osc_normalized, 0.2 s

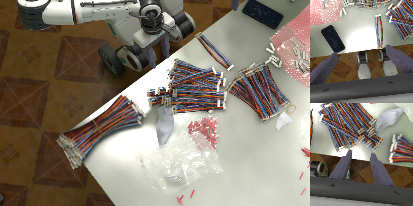R 396 -243 171, 21 0 -98, 2 -100 1, 48. L 439 102 271, 0 -1 -100, 0 -100 1, 128. Camera 798 -607 1299, -24 21 -95, 63 77 1

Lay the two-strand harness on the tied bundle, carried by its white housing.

[0.094, 0.275, -0.027, 0.004, -0.105, 0.008, 0.35, 0.001, 0.251, -0.001, 0.000, 0.000, 0.000, -1.00]
